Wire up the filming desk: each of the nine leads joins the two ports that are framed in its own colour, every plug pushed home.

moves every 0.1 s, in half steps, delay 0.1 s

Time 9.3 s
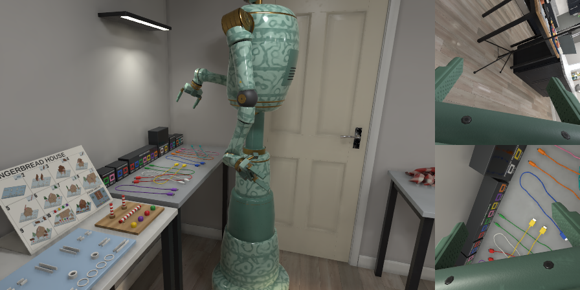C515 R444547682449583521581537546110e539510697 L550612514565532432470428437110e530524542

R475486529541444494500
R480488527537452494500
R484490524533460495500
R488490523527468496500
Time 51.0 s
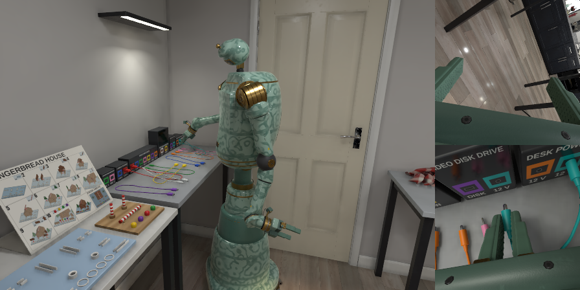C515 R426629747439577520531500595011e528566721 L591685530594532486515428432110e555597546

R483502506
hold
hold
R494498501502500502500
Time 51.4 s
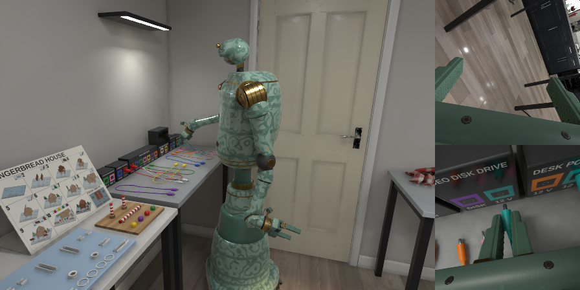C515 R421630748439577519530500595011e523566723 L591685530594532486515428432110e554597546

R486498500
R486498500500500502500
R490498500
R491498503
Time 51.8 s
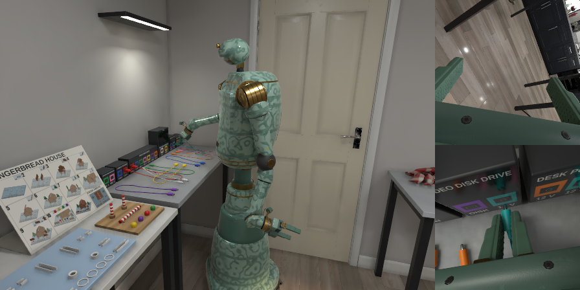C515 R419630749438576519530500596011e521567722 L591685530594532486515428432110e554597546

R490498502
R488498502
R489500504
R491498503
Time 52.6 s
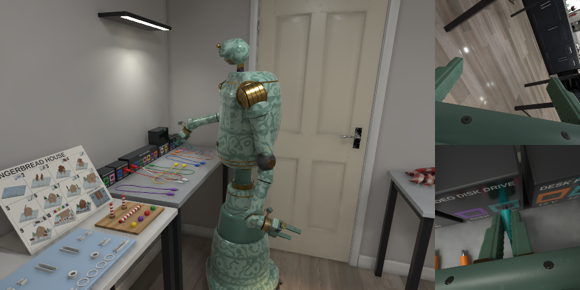C515 R417630749438576519530500596011e518566723 L591685530594532486515428432110e554597546

R476498509
R476498509
hold
R485498508
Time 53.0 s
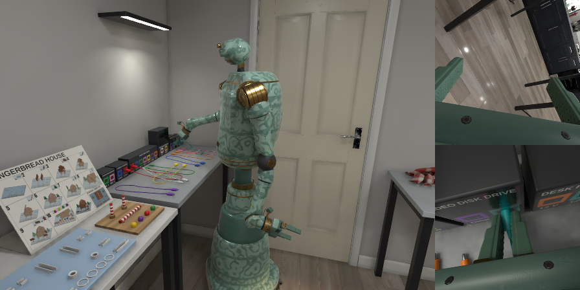C515 R415630750439577519530500596011e516566723 L591685530593533486515428432110e554597546

R493498503
R502498500
R504498499
R502498498
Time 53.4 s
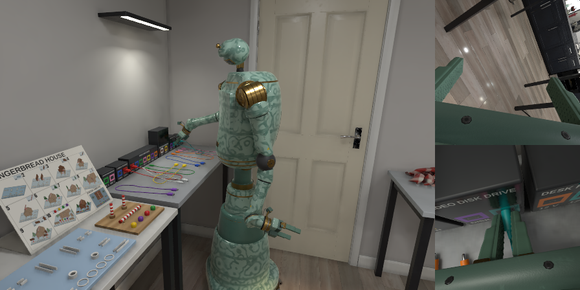C515 R415630750438576519530500596011e517566723 L591685530594532486515428432110e554597546

Re503508494
hold
hold
R502498498500500500521
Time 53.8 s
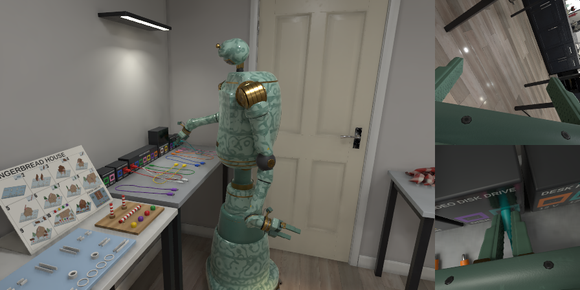C515 R415630750438576519530500596011e517567723 L591685530594532486515428432110e554597546

hold
hold
hold
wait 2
R515478494
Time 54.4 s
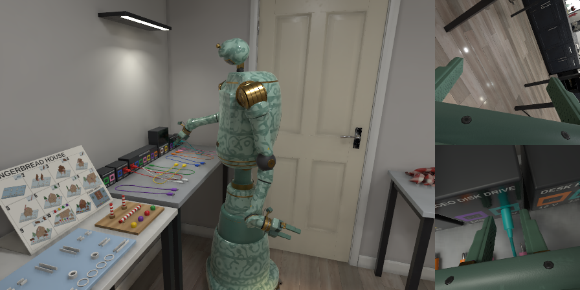C515 R416630749438576519530500595032e518567722 L591685530594532486515428432110e555597546

R533456485500502500500
R550442475500504500500
R556438464500506500500e570492490
R536456437500510498500e546518477
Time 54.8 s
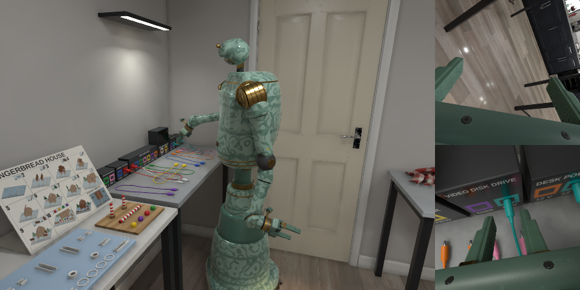C515 R422622746438576520531500595032e526564723 L591685530594532486515428432110e554597546

R508482410500512498500e515542466
R489500399498512500500e492554458
R483506398498514500500e479560454
R483512398500514500500e470562447
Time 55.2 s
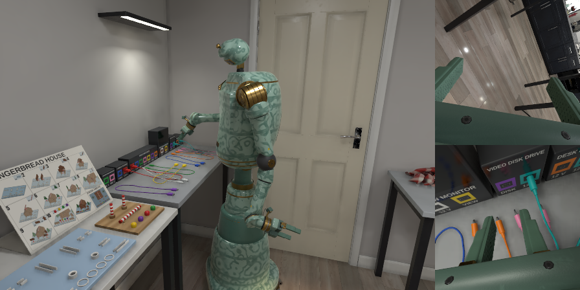C515 R426617729441576525539500592032e532571716 L591685530594532486515428432110e555597546

R484520407500512500500e469560441
R489534440500510500500
R497542477500506498500
R501530496
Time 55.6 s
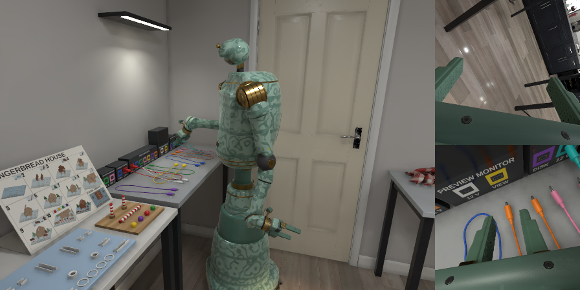C515 R423622711443576531548500588032e526583705 L591685530594532486515428432110e555597546

R500510500498500500500
hold
hold
R489516508500494502490
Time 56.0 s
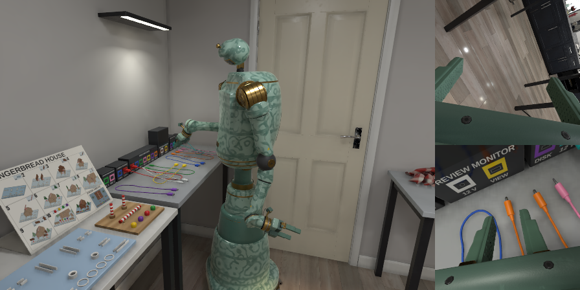C515 R423626710444577531549500587032e526584704 L591685530594532486515428432110e555597546

R475534516500490502500
R471542520500488500500
R475542516500488500500
R485536508
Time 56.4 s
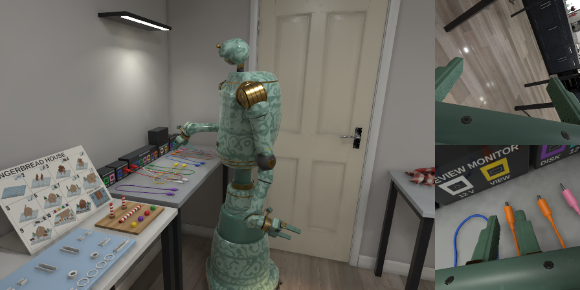C515 R419632713442577528543500590022e522583707 L591685530594532486515428432110e555597546

R493530503
R498520500
R498512500
R500506500
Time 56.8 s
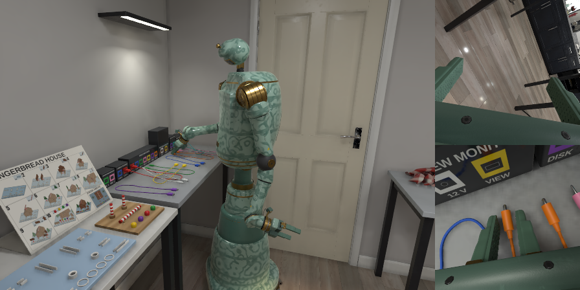C515 R416639714441577526541500591022e520583707 L591685530594532486515428432110e555597546

hold
hold
R500502500
R500504500
Re501506492
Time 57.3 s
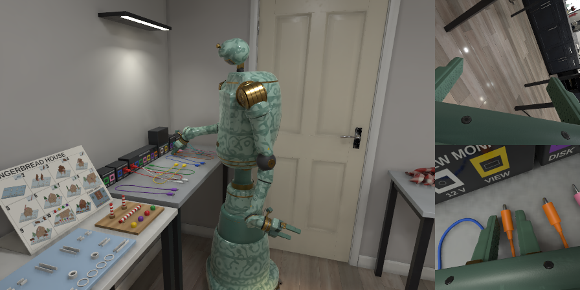C515 R416639714441576526541500591022e520583707 L591685530594532486515428432110e555597546

hold
hold
R500504500500500500478
hold
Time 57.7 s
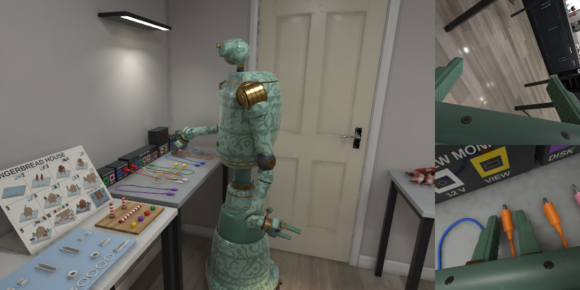C515 R416639714441576526541500591022e520584706 L591685530594532486515428432110e555597546

hold
R500504498
hold
hold
R500472498
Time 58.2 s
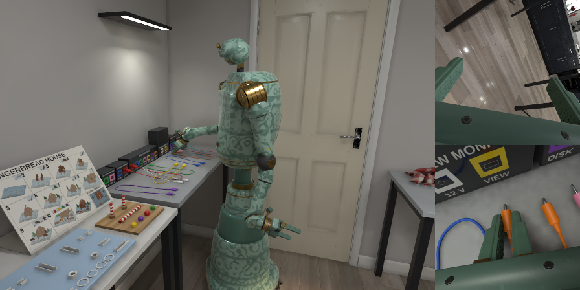C515 R416639715441576527541499591011e520584706 L591685530594532486515428432110e555597546

R501436496
R507406491500498500500e513480522
R513398478500496500500e513482518
R501426441500494500500e492502499
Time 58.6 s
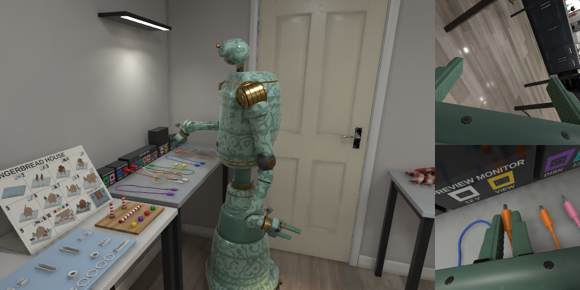C515 R418625713441576526540500592011e522581709 L591685530594532486515428432110e555597546

R482460406500492500500e468526473
R474488389500492500500e459540453
R477506385500492500500e460540445
R474532403498492500500e463534450
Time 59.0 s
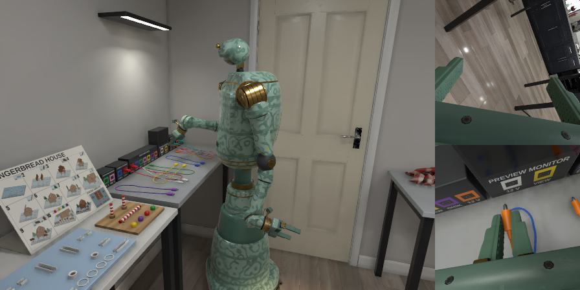C515 R415618693440576523535499594011e517585704 L591685530594532486515428432110e555597546

R468554428498492500500e466524460
R458558467498494500500e465510478
R453548501500496500500e462500494
R457528514e465496501
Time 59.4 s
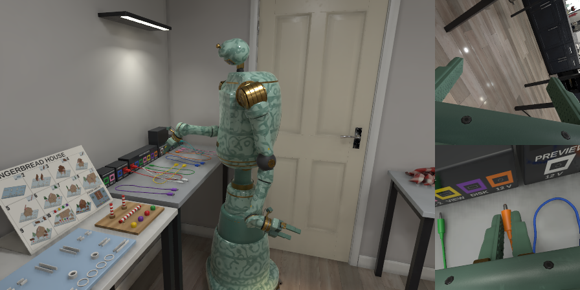C515 R407628680439577520530500595011e509591695 L591685530594532486515428432110e555597546

R468510513
R483502507
hold
hold
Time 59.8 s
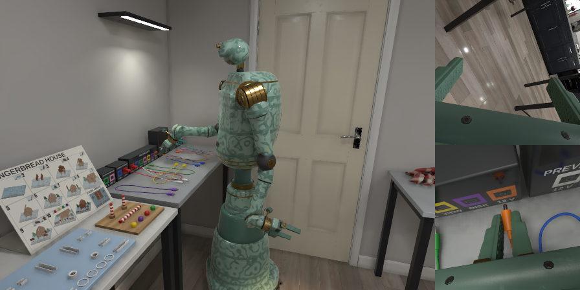C515 R401631682439577519530500595011e503590695 L591685530594532486515428432110e555597546

hold
R495498503
R489498504
R487498504
R490500502
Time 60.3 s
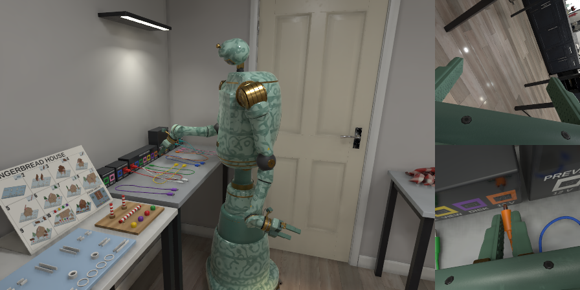C515 R399630683439577519530500595011e502590695 L591685530594532486515428432110e555597546

R491500503
R491500503
R489498504
R489498506
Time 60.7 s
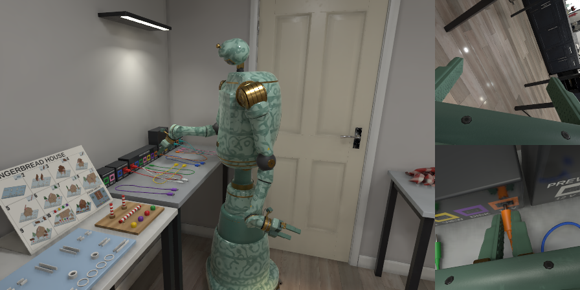C515 R397631683439577519530500595011e500589695 L591685530594532486515428432110e555597546

R491500505
hold
hold
R487500506
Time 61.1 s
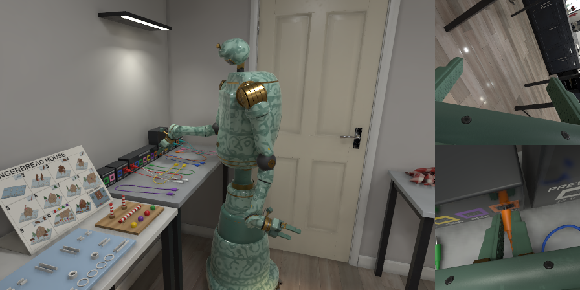C515 R396631684439577519530500596011e499589695 L591685530594532486515428432110e555597546

R480500509
R478500509
R481500507
hold
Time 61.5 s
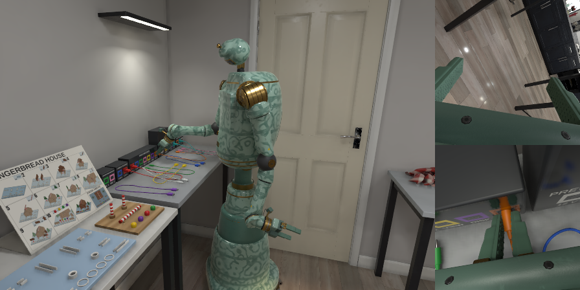C515 R395631684440577519530500596011e497589695 L591685530593533486515428432110e555597546

R483500507
R493500505
R502498502
R504498501
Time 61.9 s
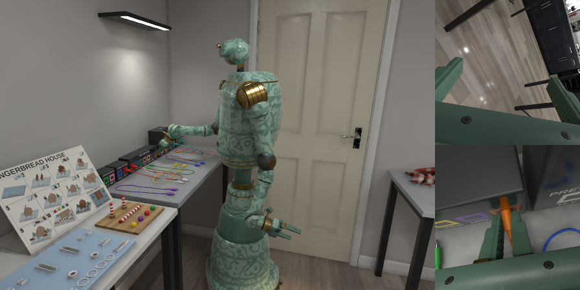C515 R395631684439577519530500596011e497589695 L591685530594532486515428432110e555597546

hold
hold
R502498500500500500521
hold
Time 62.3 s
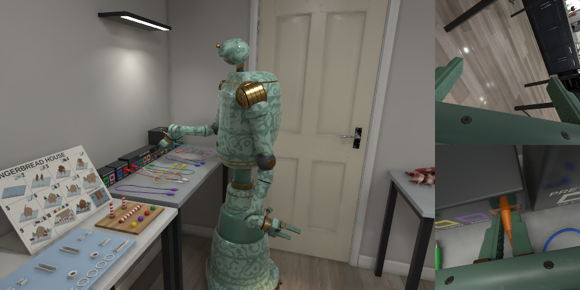C515 R395631684439577519530500596011e498589696 L591685530594532486515428432110e555597546

hold
hold
hold
hold
R515478492
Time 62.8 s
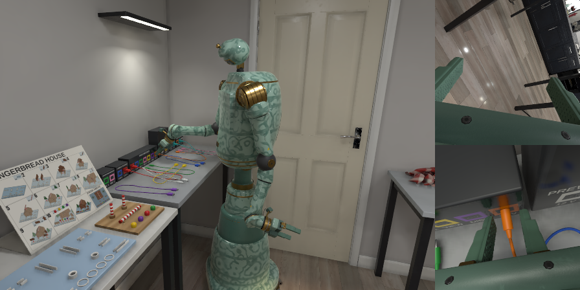C515 R396630684439577519530500595032e498589696 L591685530594532486515428432110e555597546

R534456487e526504500
R554442490e542504506
R566438502e552498518
R567458538e563480540
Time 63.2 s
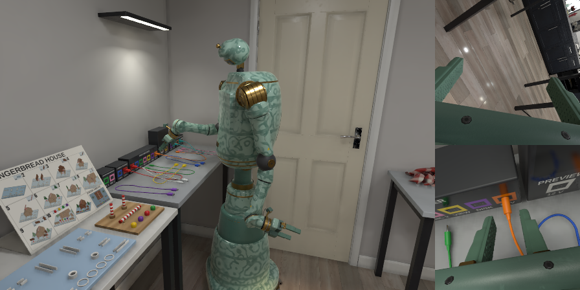C515 R404621682439577519530500596032e504589697 L591685530594532486515428432110e555597546

R564484574e570462559
R557498594e571452565
R550504597e568448559
R548504598500498500500e565444550
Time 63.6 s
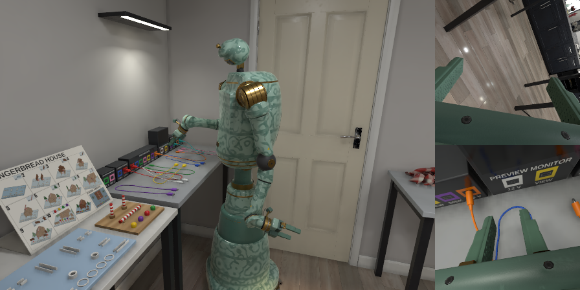C515 R418617698439577519529500596032e518582708 L591685530594532486515428432110e555597546

R548506598e563444540
R550512597e558448531
R545520590e547456521
R528534557e526482504
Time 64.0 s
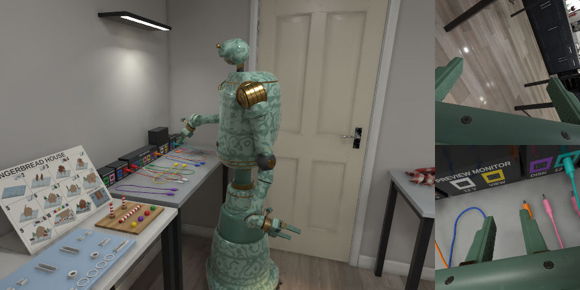C515 R428619719438577518528500596032e532570717 L591685530594532486515428432110e555597546

R511542522e505508491
R504530503
R500510498
hold
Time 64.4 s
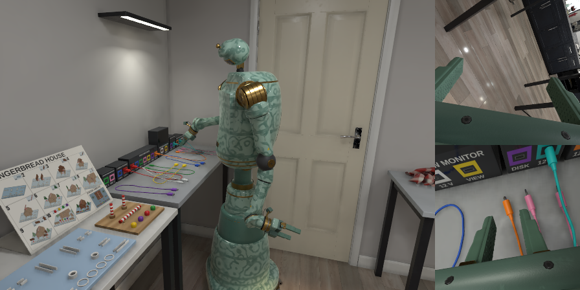C515 R430626724438577518528500596032e535569717 L591685530594532486515428432110e555597546

hold
R485516504500492500490
R471534508500484500500
R466542509500482500500
R471540508500486500500
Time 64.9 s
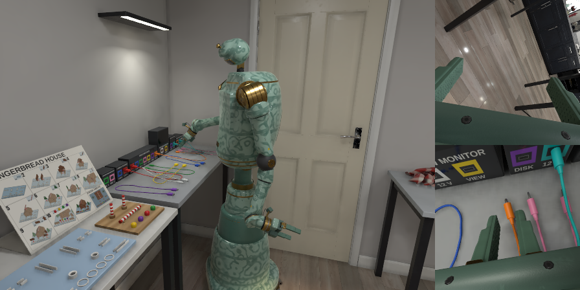C515 R427630725438577514523500597022e531568719 L591685530594532486515428432110e555597546

R481534503500492500500e474508500
R492528501
R498520500
R500514500
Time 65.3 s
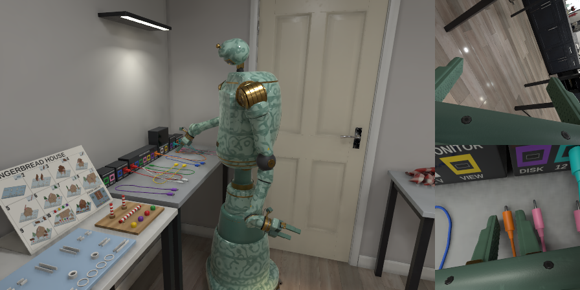C515 R422638726437577510516500599022e525569720 L591685530594532486515428432110e555597546

hold
hold
hold
R500502500500500500478
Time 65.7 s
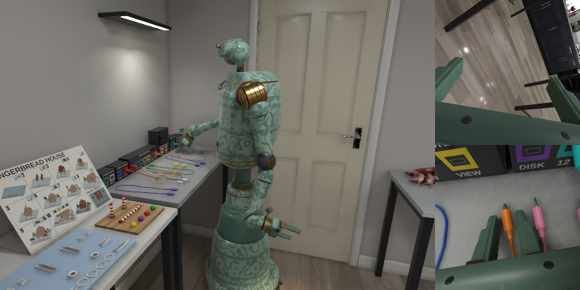C515 R422639726437577510516500599022e524569720 L591685530594532486515428432110e555597546

hold
hold
hold
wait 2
R498470498500500500500
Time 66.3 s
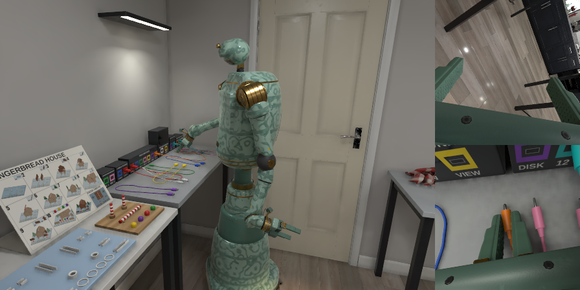C515 R422639727437577510516500599011e524569720 L591685530594532486515428432110e555597546

R498436498
R508408501504502499500e523466520
R518398513509504497500e532464517
R529426551512508498500
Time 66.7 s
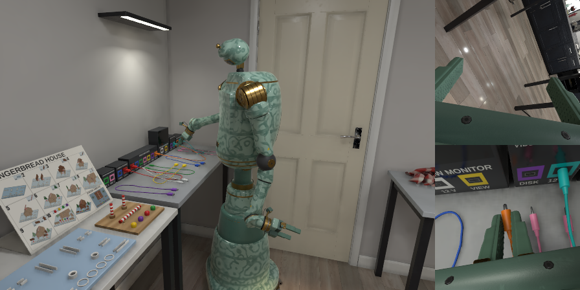C515 R424624727437577513517498599011e527564723 L591685530594532486515428432110e555597546

R537464591517510496500
R546490610519510495500
R548506610519510495500e525488498
R533534600519512497500
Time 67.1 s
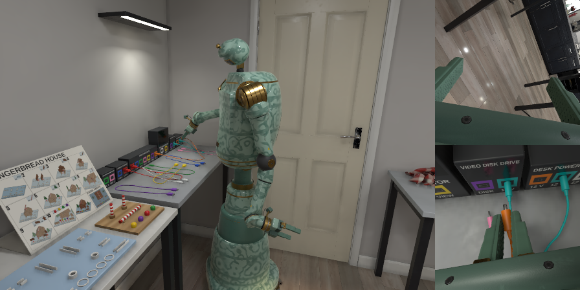C515 R432617746441576526523485596011e534556726 L591685530594532486515428432110e555597546

R510556580517510496500
R482558552513506496500
R460548526507504497500
R458528512
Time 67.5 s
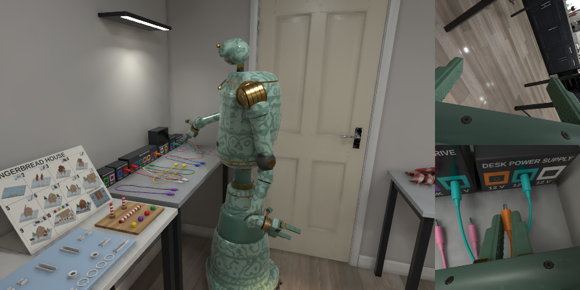C515 R432628761445575537528475593011e530560725 L591685530594532486515428432110e554597546

R467510507502500500500
R481502503
hold
hold
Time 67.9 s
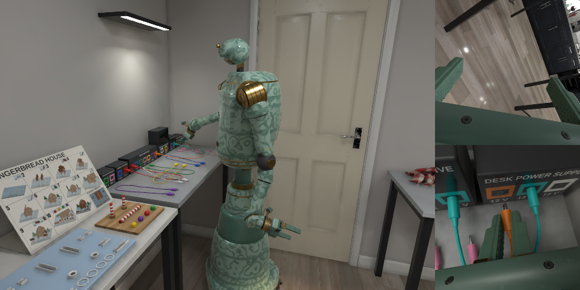C515 R426631763445574538529474592011e522563725 L591685530594532486515428432110e554597546

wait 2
R492498499
R486496498500500502500
R486498500
R488498502
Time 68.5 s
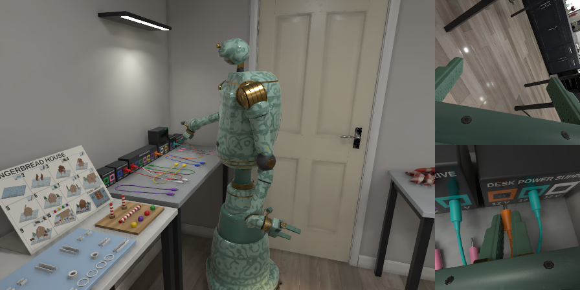C515 R424630763444574538529474592011e521563725 L591685530594532486515428432110e554597546

R490498502e490508497
R490498502e490508497
R490500502e488504500
R488498502
